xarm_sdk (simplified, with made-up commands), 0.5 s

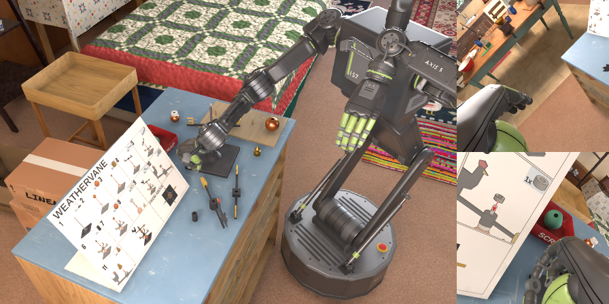R 623 -243 54, -1 -3 -100, 25 -97 2, 8, tips 17 29 107, 18 59 108, 6 45 64, -10 42 58, -22 41 52. L 383 180 389, 0 0 -100, -95 -31 0, 96, tips 15 12 123, 21 -106 124, 4 -106 125, -13 -107 122, -28 -104 102. Base. Camera 1077 639 1059, -42 -59 -69, -81 58 -1
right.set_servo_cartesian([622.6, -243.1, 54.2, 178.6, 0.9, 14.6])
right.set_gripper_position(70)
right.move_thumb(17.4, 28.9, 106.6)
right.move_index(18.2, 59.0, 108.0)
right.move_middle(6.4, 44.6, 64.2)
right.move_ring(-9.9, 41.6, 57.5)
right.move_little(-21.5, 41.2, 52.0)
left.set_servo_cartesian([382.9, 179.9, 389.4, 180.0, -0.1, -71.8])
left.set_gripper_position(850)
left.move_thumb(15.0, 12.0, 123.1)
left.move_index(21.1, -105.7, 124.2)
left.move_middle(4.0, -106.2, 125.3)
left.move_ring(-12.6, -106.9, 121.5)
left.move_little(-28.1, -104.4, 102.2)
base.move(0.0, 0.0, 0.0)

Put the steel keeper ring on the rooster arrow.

right.set_servo_cartesian([611.8, -200.9, 58.9, 178.9, 1.0, 29.1])
right.set_gripper_position(0)
right.move_thumb(17.4, 30.6, 105.1)
right.move_index(18.6, 55.0, 106.0)
right.move_middle(6.4, 44.2, 64.4)
right.move_ring(-10.4, 41.2, 58.1)
right.move_little(-21.0, 40.7, 52.1)
left.set_servo_cartesian([383.0, 180.0, 389.3, 180.0, 0.0, -71.7])
base.move(0.2, -0.1, 0.0)
